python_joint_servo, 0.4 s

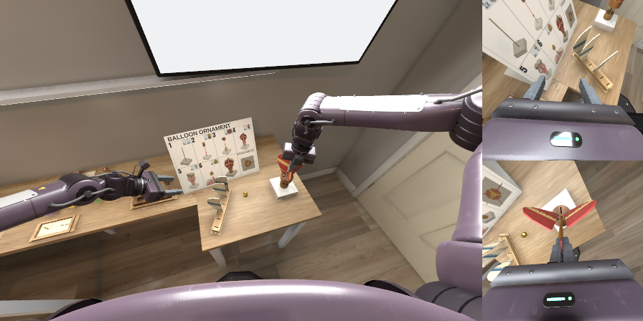R joints 110 38 -127 93 -65 14 -21, 524 -234 211, 1 0 -100, -28 -96 0, 2. L joints 92 79 -124 109 -19 13 -117, 490 248 177, 41 -59 -69, -82 -57 0, 68. Torso joints 792. Base. Camera 133 -3 739, 65 -3 -76, -5 -100 0
right.servo_j([1.922, 0.667, -2.217, 1.617, -1.129, 0.242, -0.370])
right.gripper.move(0.002)
left.servo_j([1.612, 1.382, -2.163, 1.901, -0.324, 0.224, -2.035])
left.gripper.move(0.068)
torso.move(0.792)
base.move(0.000, 0.000, 0.000)

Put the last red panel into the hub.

right.servo_j([1.902, 0.673, -2.194, 1.611, -1.143, 0.228, -0.379])
right.gripper.move(0.017)
left.servo_j([1.615, 1.383, -2.162, 1.903, -0.327, 0.225, -2.034])
torso.move(0.791)
